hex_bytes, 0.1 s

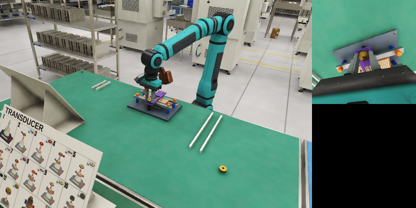R -1 576 1035, -1 100 0, -81 -1 58, 29. Camera 1460, 3 50 86, 100 -6 0

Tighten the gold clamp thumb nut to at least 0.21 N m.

800800800800804573A64
